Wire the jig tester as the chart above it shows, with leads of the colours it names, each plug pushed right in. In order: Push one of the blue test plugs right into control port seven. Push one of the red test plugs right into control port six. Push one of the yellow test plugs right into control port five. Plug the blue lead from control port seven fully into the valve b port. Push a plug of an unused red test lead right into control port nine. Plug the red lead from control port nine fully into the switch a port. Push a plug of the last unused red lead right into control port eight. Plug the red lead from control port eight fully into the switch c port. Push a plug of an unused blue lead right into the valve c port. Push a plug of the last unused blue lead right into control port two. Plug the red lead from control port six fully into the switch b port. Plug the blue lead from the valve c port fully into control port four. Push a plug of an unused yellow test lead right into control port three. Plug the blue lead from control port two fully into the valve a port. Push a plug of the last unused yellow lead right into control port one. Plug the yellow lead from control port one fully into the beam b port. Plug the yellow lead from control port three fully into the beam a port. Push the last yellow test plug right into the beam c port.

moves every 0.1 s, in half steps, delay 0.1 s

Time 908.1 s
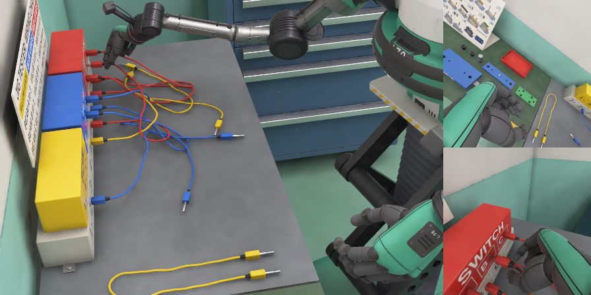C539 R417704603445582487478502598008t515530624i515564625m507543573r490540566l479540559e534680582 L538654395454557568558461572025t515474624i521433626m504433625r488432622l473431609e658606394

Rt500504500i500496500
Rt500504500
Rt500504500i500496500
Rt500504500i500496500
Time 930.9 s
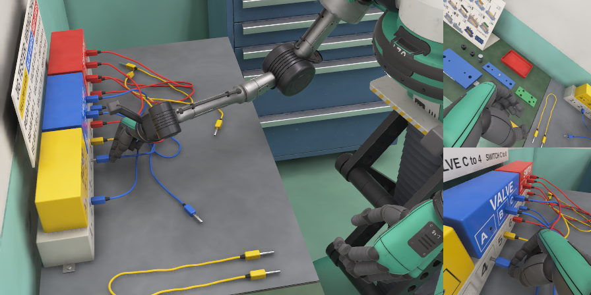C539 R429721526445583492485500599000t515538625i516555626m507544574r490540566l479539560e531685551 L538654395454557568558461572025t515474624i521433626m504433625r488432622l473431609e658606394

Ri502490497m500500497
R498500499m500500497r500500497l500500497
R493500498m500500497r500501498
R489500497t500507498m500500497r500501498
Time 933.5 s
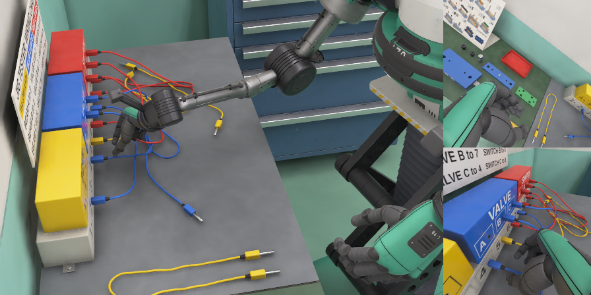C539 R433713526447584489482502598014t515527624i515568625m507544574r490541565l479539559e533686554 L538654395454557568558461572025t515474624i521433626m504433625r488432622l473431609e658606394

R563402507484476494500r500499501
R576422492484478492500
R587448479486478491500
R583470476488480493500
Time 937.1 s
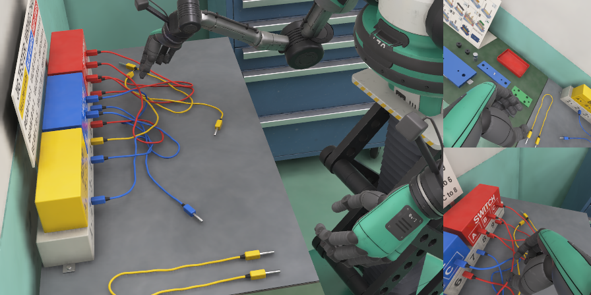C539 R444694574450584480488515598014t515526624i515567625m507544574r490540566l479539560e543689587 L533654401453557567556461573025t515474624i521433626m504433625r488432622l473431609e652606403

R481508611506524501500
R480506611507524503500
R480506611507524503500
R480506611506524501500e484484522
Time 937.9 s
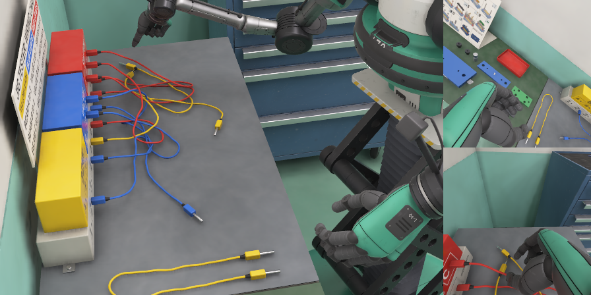C539 R436698620446584504521508597014t515526624i515567625m507544574r490540566l479539560e539684595 L533654402453557567556461573025t515474624i521433626m504433625r488432622l473431609e652606404

R471568574506524501500e466488495
R470588550506524501500e461492482
R472594529506522501500e458492475
R476584513504514501500
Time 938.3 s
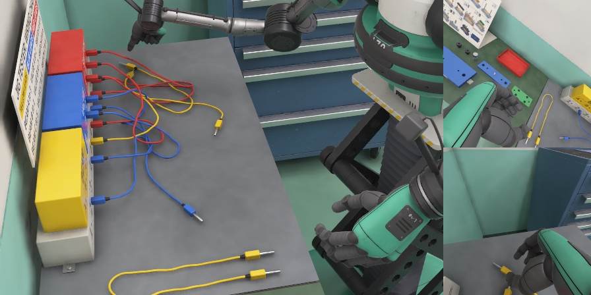C539 R430712635448584517537505593014t515526624i515567625m507544574r490540566l479539560e532681595 L533654402453557567556461573025t515474624i521433626m504433625r488432622l473431609e652606404

R485564505504508501500
R492536500502504502500
hold
hold
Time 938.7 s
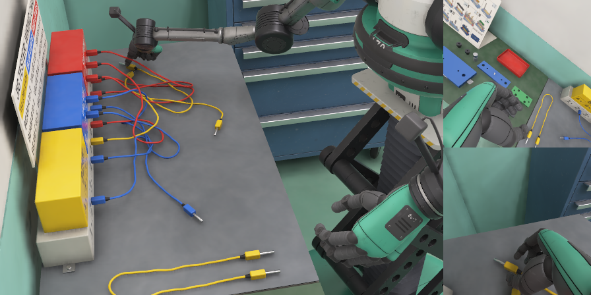C539 R427723637448583522543503590014t515526624i515567625m507544574r490540566l479539560e526680591 L532654402453557567556461573025t515474624i521433626m504433625r488432622l473431609e652606404

hold
hold
R498502502500500498500
R499504504497502497500
R497506507496502493500
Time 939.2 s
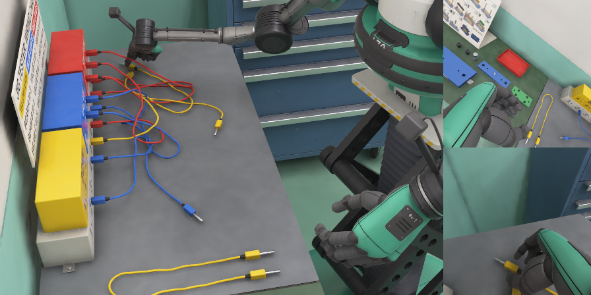C539 R427724637449583521543503590014t515526624i515567625m507544574r490540566l479539560e526680590 L533654401453557567556461573025t515474624i521433626m504433625r488432622l473431609e652606404

R497508507496502493500
R495508505496502493500
R497510503496504493500
R495508503496504493500
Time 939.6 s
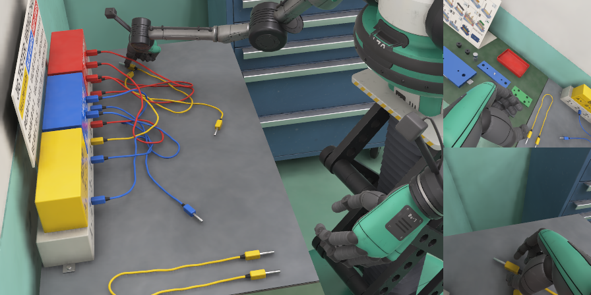C539 R426725638454586520545504589014t515526624i515567625m507544574r490540566l479539560e522678590 L532654402453557567556461573025t515474624i521433626m504433625r488432622l473431609e652606404

R495508503496502493500
R493508504496502493500
R495510503496502493500
R497510503496504493500
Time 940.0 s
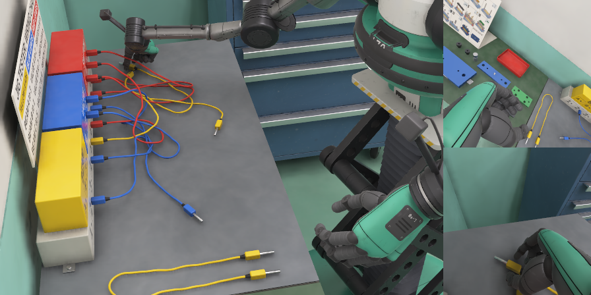C539 R425728639458589518547504588014t515526624i515567625m507544574r490540566l479539560e518675588 L533654402453557567556461573025t515474624i521433626m504433625r488432622l473431609e652606404

R498510500496502493500
R498510498497502495500
R500510498497502497500
R500500500500500500500
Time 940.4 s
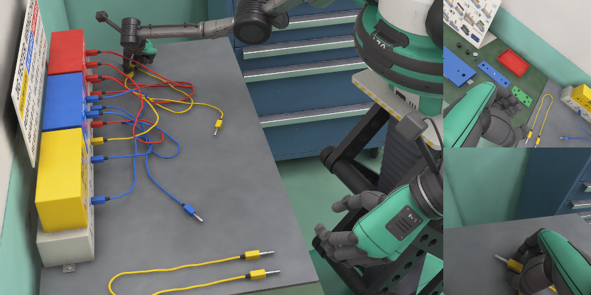C539 R425729639463591517549503587014t515526624i515567625m507544574r490540566l479539560e513671587 L533654401453557567556461573025t515474624i521433626m504433625r488432622l473431609e652606404

hold
R500500500500500500500
hold
hold
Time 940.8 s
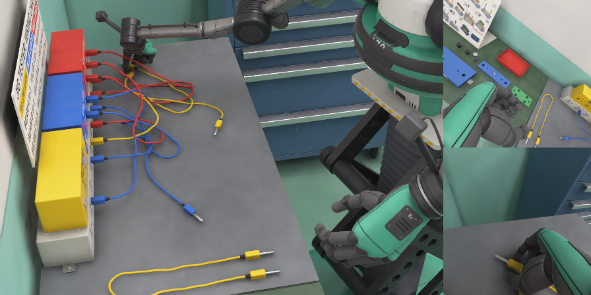C539 R425729639463591517549503587014t515526624i515567625m507544574r490540566l479539560e513671587 L532654402453557567556461573025t515474624i521433626m504433625r488432622l473431609e652606404

hold
R498498500498500498500
Rt500503500i500498500
Rt500505500i500496500
R500498500
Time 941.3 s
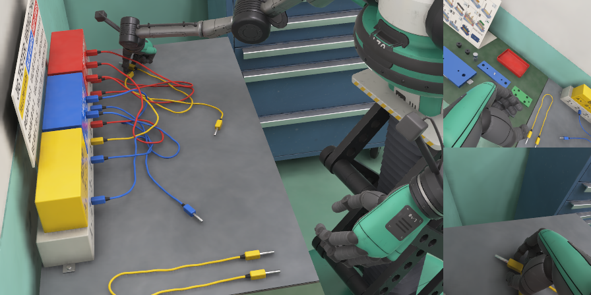C539 R425729639463592516549504587014t515527624i515567625m507544574r490540566l479539560e512670587 L533654402453557567556461573025t515474624i521433626m504433625r488432622l473431609e652606404

Rt500504500i500496500
Rt500504500i500496500
Rt500504500i500496500
Rt500504500i501495500
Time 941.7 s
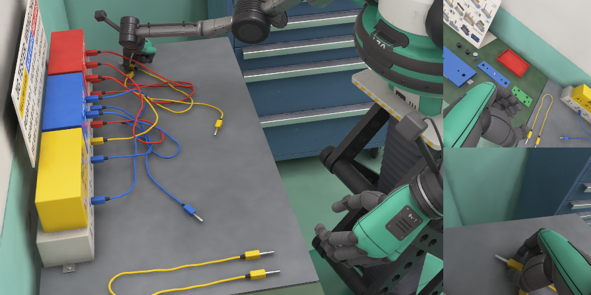C539 R425729639463592516549504587006t515532624i515562625m507544574r490540566l479539560e512670587 L533654401453557567556461573025t515474624i521433626m504433625r488432622l473431609e652606404

Rt500504500i500501500
Rt500503499i501496499
Rt501509496i502489496m500500497r500501498l500500498
Rt501515494i503482493r500500497
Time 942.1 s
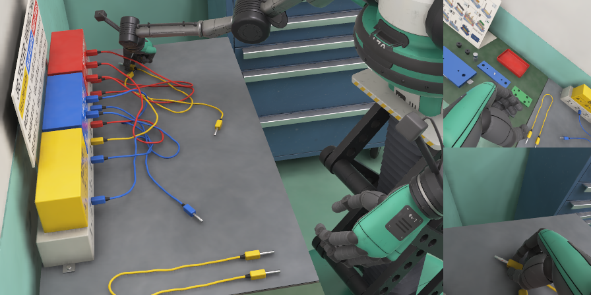C539 R425729639463592516549504587003t515535625i516562626m507544574r490540566l479539560e512670587 L533654401453557567556461573025t515474624i521433626m504433625r488432622l473431609e652606404

Rm500500497l501500497
Rt501515495m500500497r500500497
Ri502485495m500500497r500500497l501501497
Rt502516495m500500497
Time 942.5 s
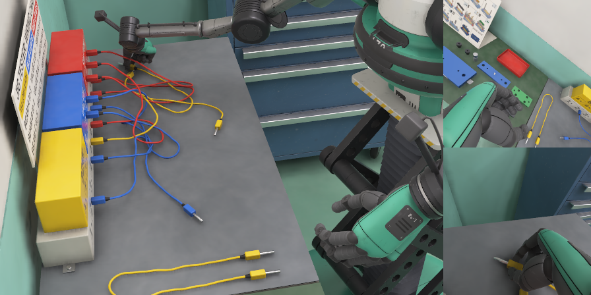C539 R425729639463592516549504587001t515535624i516559625m507544570r491540562l479539557e512670587 L532654401453557567556461573025t515474624i521433626m504433625r488432622l473431609e652606404

Rm500500497r500500497l500500498
Rm500500497l500500498
Rt502515495m500500497r499500497l500500498
R504490509
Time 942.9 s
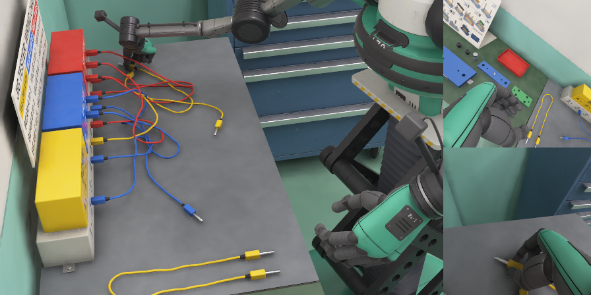C539 R425729639463592516549504587001t515536624i516559625m507544567r491540560l479540554e512670587 L532654401453557567556461573025t515474624i521433626m504433625r488432622l473431609e652606404

R512472528502496500500i503484494m500500497r500501498l500501498
R531462540502488500500
R560470540500478500500
R585480534500468500500m500501499r499501499l500501499
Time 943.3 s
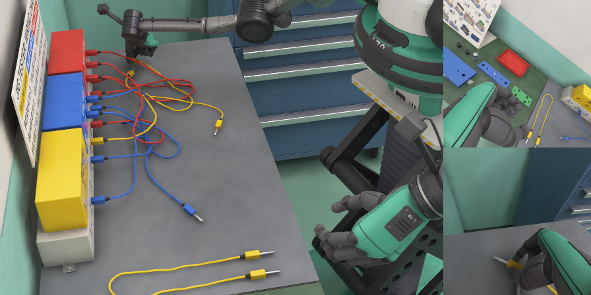C539 R429724644463592515544503590001t515536624i516559625m507544564r491541557l479541552e522676594 L532654401453557567556461573025t515474624i521433626m504433625r488432622l473431609e652606404

R600486527500460500500
R607488519500454498500
R607490509500450498500r500502499
R600492498502450500500
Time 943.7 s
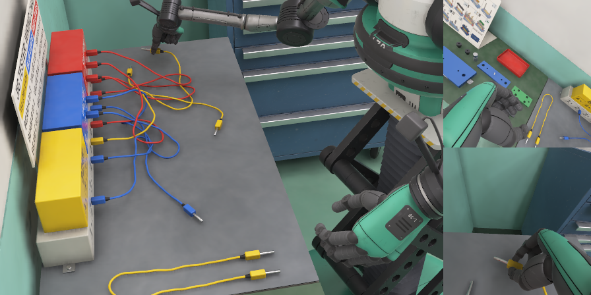C539 R446722648460592505520503598002t515536624i516559625m507545563r490541556l478542551e545682602 L533654402453557567556461573025t515474624i521433626m504433625r488432622l473431609e652606404

R592494488502450500500e636490521
R586496481500448498500
R578498474500448498500
R573498469500448500500
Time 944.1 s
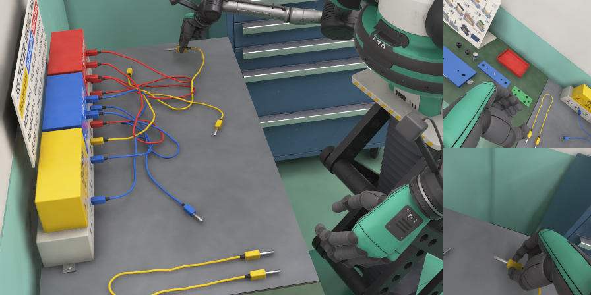C539 R464721645461592491484503599002t515536624i516559625m507545563r490543556l478542551e572681607 L533654402453557567556461573025t515474624i521433626m504433625r488432622l473431609e652606403

R567498461500448500500
R563496453500448500500
R555496445498448500500
R550496438498448498500e563448507
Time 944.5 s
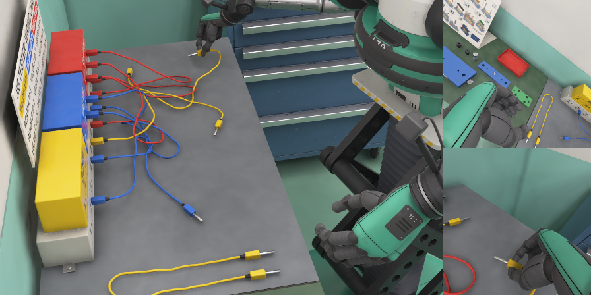C539 R479720637467592479450502587002t515536624i516559625m507545563r490543556l478542551e592672608 L533654402453557567556461573025t515474624i521433626m504433625r488432622l473431609e652606404

R544496429498448498500e550466493
R538494422498450498500e540486479
R530492412498450500500e531498473
R524492403500452500500e523492485
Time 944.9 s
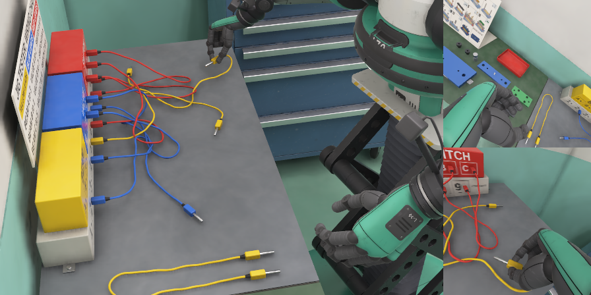C539 R488719622477592468423502563002t515536624i516559625m507545563r490543556l478542551e603665607 L533654402453557567556461573025t515474624i521433626m504433625r488432622l473431609e652606404

R514490395500456500500e514486499
R507488392498462498500e505490505
R496486390496470499500e495504503
R490486390498478500500t503515495e487516497
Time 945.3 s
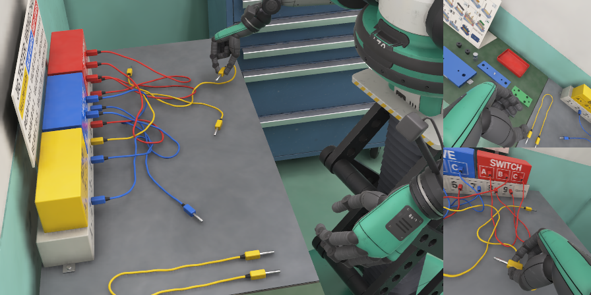C539 R492716602487592463407502537002t515536624i516559625m507545563r490543556l478542551e607663605 L533654401453557567556461573025t515474624i521433626m504433625r488432622l473431609e652606403

R482484389498486500500e480528494
R478482390498492500500
R472484392498496500500
R470484392
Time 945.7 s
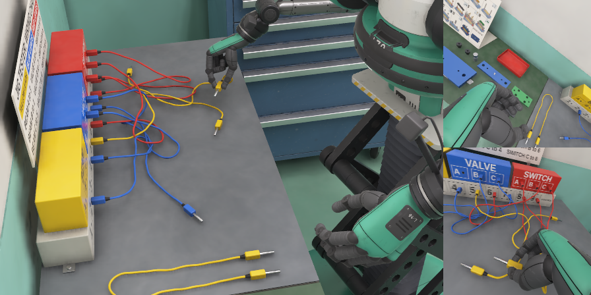C539 R490713579491592461403502526002t516536624i516559625m507545563r490543556l478542551e603669603 L533654401453557567556461573025t515474624i521433626m504433625r488432622l473431609e652606404

R466484393498504500500e445556475
R464486393498508500500e437556473
R463490396498512500500e432560460
R463494396500514500500e430562442
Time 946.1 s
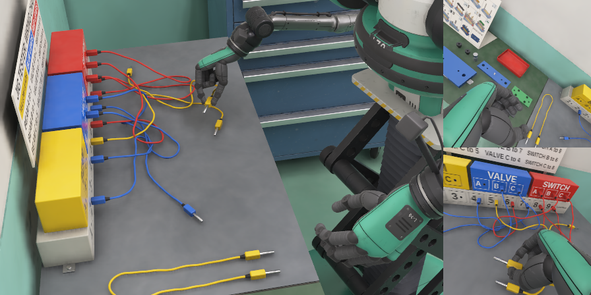C539 R483710558490592461404502528002t516536624i516559625m507545563r490543556l478542551e592680598 L533654401453557567556461573025t515474624i521433626m504433625r488432622l473431609e652606404

R461494396500518500500e423556437
R456494395498522502500e413546441
R454498395498526500500e402538448
R453500398498528500500e397530441
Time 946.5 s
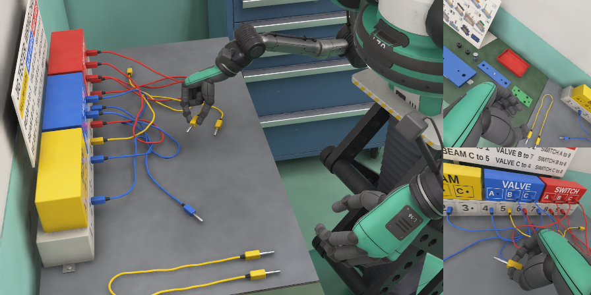C539 R475709537485592463408501540002t516536624i516559625m507545563r490543556l478542551e577691586 L533654401453557567556461573025t515474624i521433626m504433625r488432622l473431609e652606404

R447502399500534500500e387520435
R444504404500540500500e392510421
R443504416500546500500e397498416
R445508434498548500500e407490422
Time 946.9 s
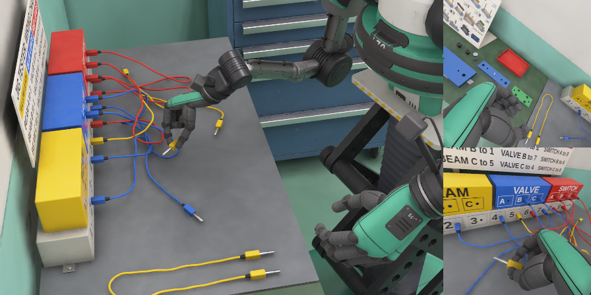C539 R463710515475592469423500564002t516536624i516559625m507545563r490543556l478542551e550696568 L532654402453557567556461573025t515474624i521433626m504433625r488432622l473431609e652605404

R446510461500550500500e413482439
R449512481500550500500e425476447
R448514497500550500500e441474446
R448520503500550500500
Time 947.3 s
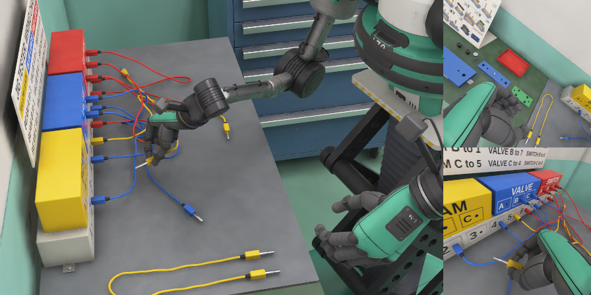C539 R453712508466592479447500585002t515536624i516559625m507545563r490543556l478542551e537693559 L532654401453557567556461573025t515474624i521433626m504433625r488432622l473431609e652606404

R441530501500546500500
R438538497500540500500
R448538495500528500500
R462532496500518500500
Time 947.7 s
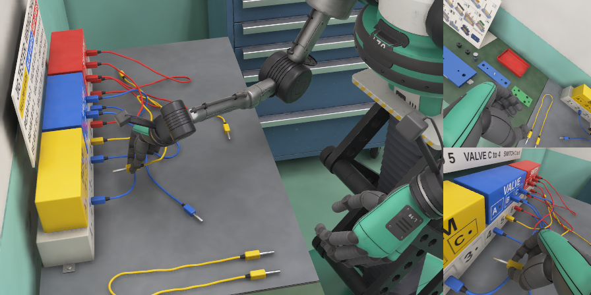C539 R440717509461592491477499597002t515536624i516559625m507545563r490543556l478542551e528687546 L533654401453557567556461573025t515474624i521433626m504433625r488432622l473431609e652606404

R481518498
hold
hold
hold
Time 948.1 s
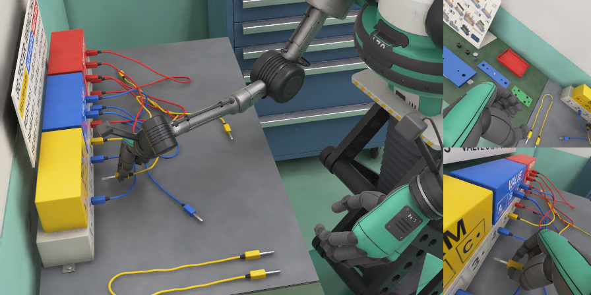C539 R435721509460592495485499599002t515536624i516559625m507545563r490543556l478542551e524683541 L532654401453557567556461573025t515474624i521433626m504433625r488432622l473431609e652606404

hold
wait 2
Rt504515495
hold
hold
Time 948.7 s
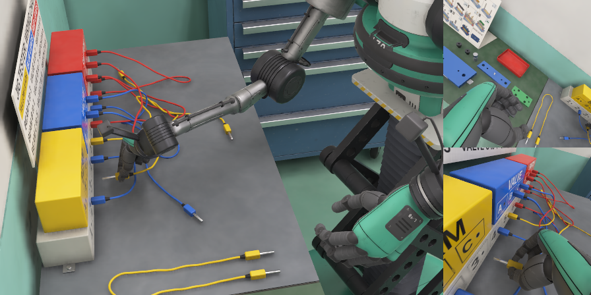C539 R435721509460592495485499599002t516536624i516559625m507545563r490543556l478542551e524683541 L533654401453557567556461573025t515474624i521433626m504433625r488432622l473431609e652606404

R496500499
R491500498498502500500
R489500498
R489498498500502500500
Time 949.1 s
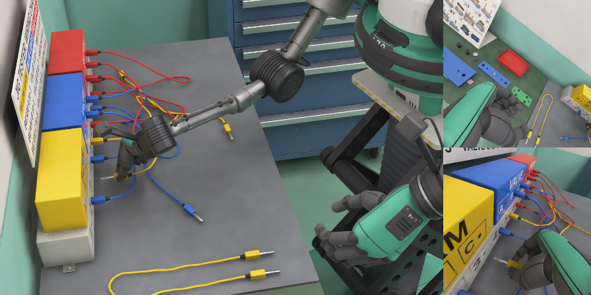C539 R434721509460592494486500599002t516536624i516559625m507545563r490543556l478542551e524682540 L532654401453557567556461573025t515474624i521433626m504433625r488432622l473431609e652606403

R489498498
R489500496500502502500
R489500496
R489498496
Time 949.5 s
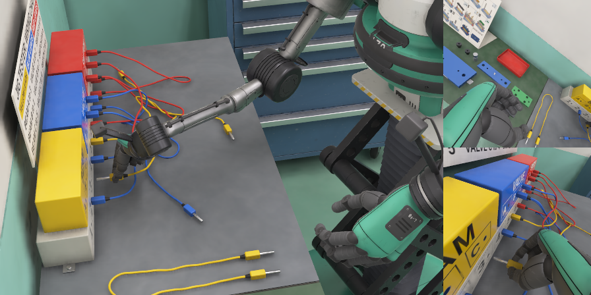C539 R432721508460591495487499599002t516536624i516559625m507545563r490543556l478542551e522681539 L532654401453557567556461573025t515474624i521433626m504433625r488432622l473431609e652606403

R489498498
R489500498
R491500498
R492500500
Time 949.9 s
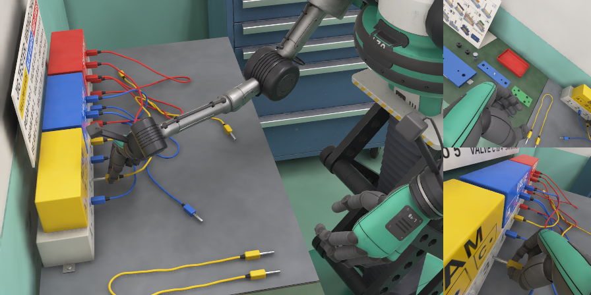C539 R430721508459591495487499599002t516536624i516559625m507545563r490543556l478542551e521679538 L532654401453557567556461573025t515474624i521433626m504433625r488432622l473431609e652606404

R492500500
R492498500
R491498498
R489498498
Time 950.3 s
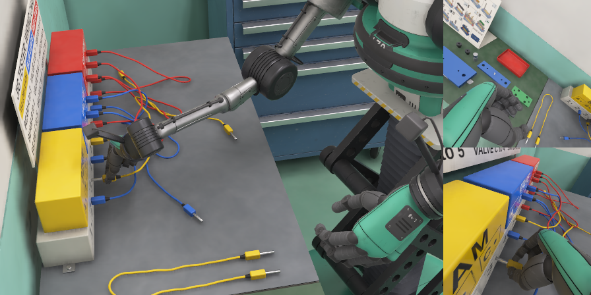C539 R428721508459591495487499599002t516536624i516559625m507545563r490543556l478542551e520678537 L532654401453557567556461573025t515474624i521433626m504433625r488432622l473431609e652606404

R489500498
R489500498
R487500497
R485500497
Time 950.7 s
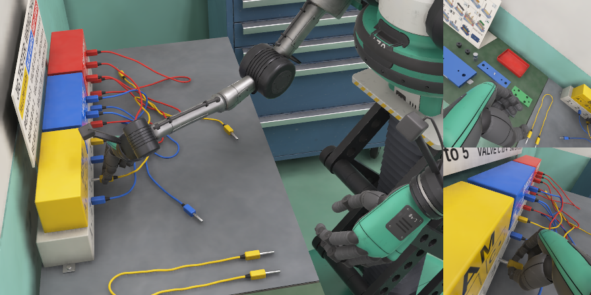C539 R426721508460591495487499599002t515536624i516559625m507545563r490543556l478542551e518676536 L533654402453557567556461573025t515474624i521433626m504433625r488432622l473431609e652606404

hold
hold
R496500499
hold
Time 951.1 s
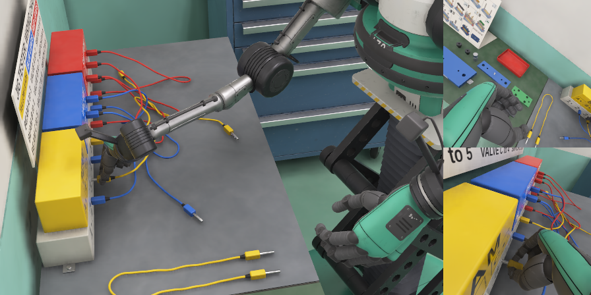C539 R425721507460591495487499599002t515536624i516559625m507545563r490543556l478542551e517675535 L533654402453557567556461573025t515474624i521433626m504433625r488432622l473431609e652606404

hold
R500500500t503509497i501490496
R502500500t500501500i500498500
Rt500499500i500501500
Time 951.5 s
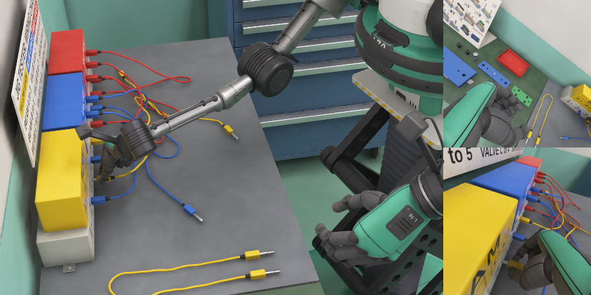C539 R425721507459591495487500599002t516535624i516559625m507545563r490543556l478542551e517675535 L533654401453557567556461573025t515474624i521433626m504433625r488432622l473431609e652606404

R504500501t500498500i500501500
R515502503498500509500t500498500i500502500
R528502506498498519500t500497500i500502500
R535502509497498523500i500502500
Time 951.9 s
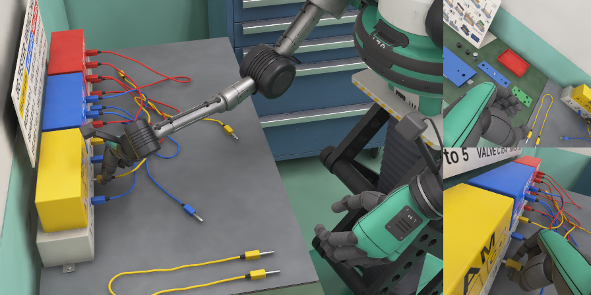C539 R428721508454589494486499599006t515533624i516563626m507545563r490543556l478542551e521679538 L532654401453557567556461573025t515474624i521433626m504433625r488432622l473431609e652606403

R534500507497498523500
R521500503497498515500t500498500m500500502r500499502l500499501
Rm500499506r500498506l501498505
Ri499500500m499499504r500499505l500499504
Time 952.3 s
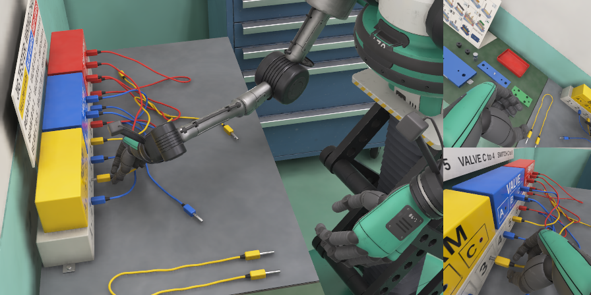C539 R432721508445583492485499599009t515531624i516564626m507545564r490542557l478541551e527685543 L533654402453557567556461573025t515474624i521433626m504433625r488432622l473431609e652606403

Rt500502500i500496500m499499509r500498508l501498507
Rt500504500i500494500l500499505
Ri501494500
Rt500504500i501494499m500500502
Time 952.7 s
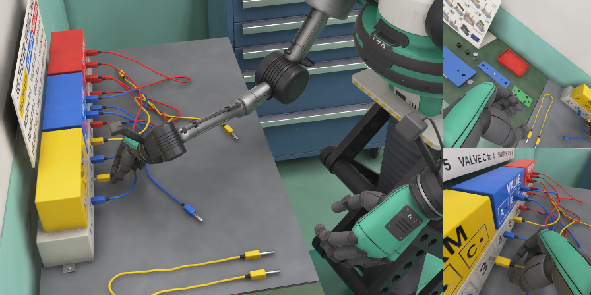C539 R432721508445583492485499599004t515533624i516560626m506544573r490540565l479539559e527685543 L532654401453557567556461573025t515474624i521433626m504433625r488432622l473431609e652606403

Rt500504500i501494500
Ri500496500
Rt500504500i499500500
Rt500504500
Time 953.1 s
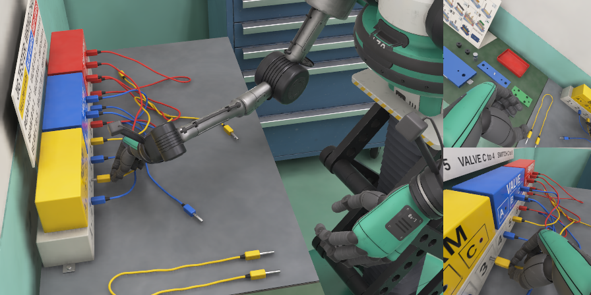C539 R432721509445583492485499599000t515537624i516556626m506544574r490540566l478539559e527685543 L532654402453557567556461573025t515474624i521433626m504433625r488432622l473431609e652606404

Rt500504500
R498500500t500504500
R494500499t500501500i501495499
R492500500t501506498i502490497m500500498r500501499l501500499
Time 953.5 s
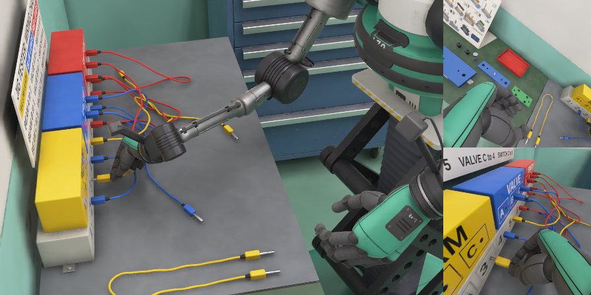C539 R432721508445583492485499599000t515540625i516558626m506544574r490540566l478539559e527685543 L533654401453557567556461573025t515474624i521433626m504433625r488432622l473431609e652606404

R489500498t501507497i502489497m500500497r500500497l501500498
R487500499m500500497l501500497
R485500497m500500497r500500497
R481500496m500500497l500501498
